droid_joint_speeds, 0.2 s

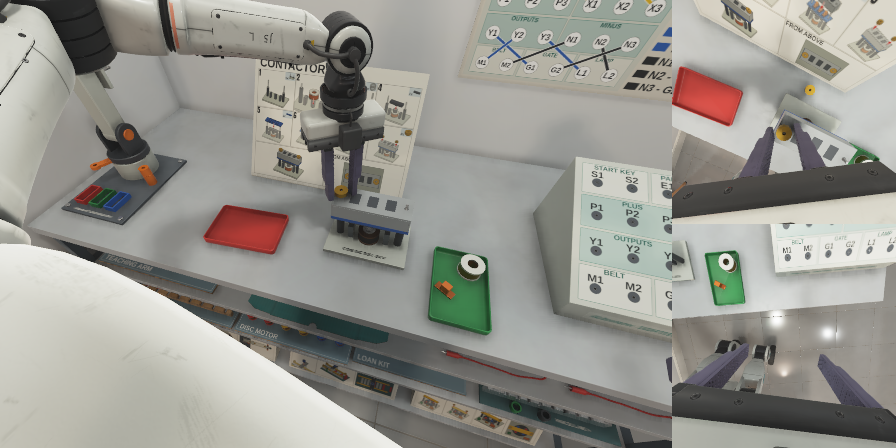R joints 121 64 -100 123 -69 98 -121, 350 -267 254, 0 0 -100, 0 -100 0, 128. L joints 107 40 -114 89 -76 78 92, 514 238 140, 0 0 -100, 75 -66 0, 37. Torso joints 346. Base. Head 29 49. Camera 138 38 532, 57 32 -76, 49 -87 0

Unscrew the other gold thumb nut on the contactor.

[0.00, 0.00, 0.00, 0.00, 0.00, 0.00, 0.00, 0.00, -0.13, 0.03, 0.19, 0.00, -0.11, 0.11, -2.12, 0.71, 0.000, 0.000, 0.000, 0.00, 0.00, 0.00]
